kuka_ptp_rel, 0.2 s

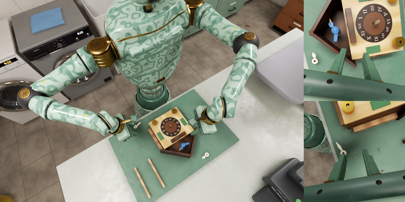R joints 94 85 -98 131 -103 74 -64, 351 -283 92, 6 39 -92, 99 -10 2, 36. L joints 100 9 -99 73 -92 83 -76, 498 -51 120, -15 -32 -94, -92 38 1, 36. Torso joints 336. Base. Camera 616 -284 808, -43 19 -88, 52 85 -7

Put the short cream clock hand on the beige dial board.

R: PTP_REL {A1 3.34, A2 -1.59, A3 -7.04, A4 2.71, A5 -3.31, A6 0.06, A7 -2.69}
L: PTP_REL {A1 -3.68, A2 2.60, A3 3.34, A4 -2.57, A5 0.61, A6 -6.36, A7 7.89}
